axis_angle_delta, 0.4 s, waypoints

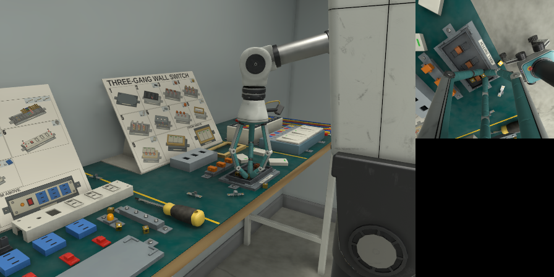R 370 -380 29, 0 0 -100, -50 87 0, 6, tips 0 -10 199, 4 3 199, -11 8 199. Base. Camera -28 354 359, 57 -77 -27, -80 -59 1

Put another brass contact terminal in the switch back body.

rotation: -0.10 -0.14 0.98 0.2; gripper: 1.2; thumb: 0.0 -0.4 0.0; index: 0.3 0.2 0.0; middle: -0.3 0.2 0.0
